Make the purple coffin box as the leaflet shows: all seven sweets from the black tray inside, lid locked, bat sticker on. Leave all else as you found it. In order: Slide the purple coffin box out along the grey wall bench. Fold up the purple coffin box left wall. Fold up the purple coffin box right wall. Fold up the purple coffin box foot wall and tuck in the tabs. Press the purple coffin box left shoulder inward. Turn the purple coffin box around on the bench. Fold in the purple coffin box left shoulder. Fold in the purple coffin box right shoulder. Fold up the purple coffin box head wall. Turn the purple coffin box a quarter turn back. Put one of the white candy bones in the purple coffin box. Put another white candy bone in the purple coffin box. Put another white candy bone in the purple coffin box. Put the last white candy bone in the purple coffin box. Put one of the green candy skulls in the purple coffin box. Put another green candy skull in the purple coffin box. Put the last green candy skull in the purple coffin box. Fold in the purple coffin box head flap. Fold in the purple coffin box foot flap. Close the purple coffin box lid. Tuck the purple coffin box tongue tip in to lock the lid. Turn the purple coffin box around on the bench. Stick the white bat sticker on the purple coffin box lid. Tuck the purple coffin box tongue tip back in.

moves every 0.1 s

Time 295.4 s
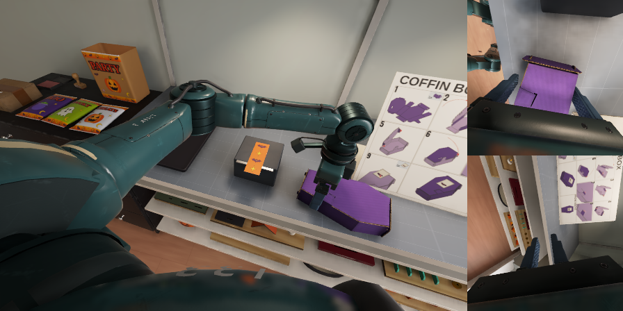C544 R643582229517557580511418556024e584524135 L556611331500600500548500588102e482553336 E531545

L500500500500500500497
L500500500500500500497
L500500500500500500497
L500500500500500500497
L500500500500500500497
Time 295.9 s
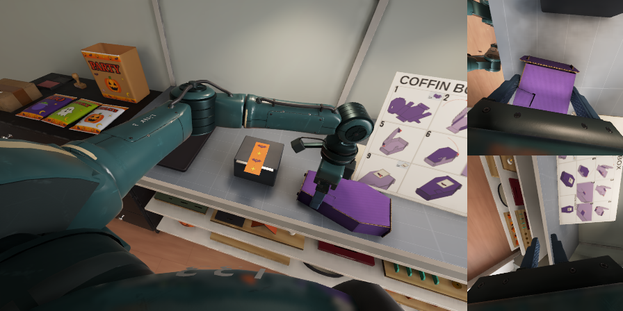C544 R643582229517557580511418556024e584524135 L556611331500600500548500588095e482553336 E531545

hold
L500500500500500500497
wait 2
L499499505500514500500e500496501
L499499509501528500500e499492502
L500499512501534500500
L502499513500535500500
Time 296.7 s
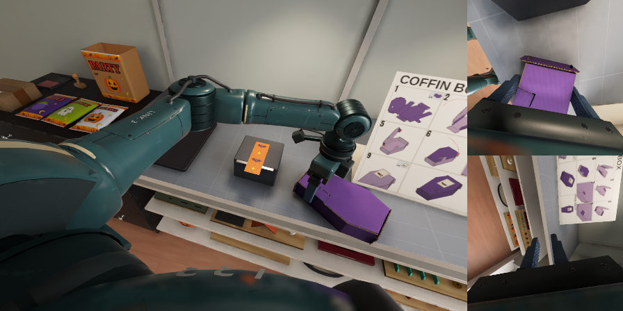C544 R643581229517557580511418556024e584524135 L556611335500600500574500568095e482550336 E531545

L504500513500535500500
L505500511501534499500
L506499509501534499500
L506500507501534500500
L507500505500535500500
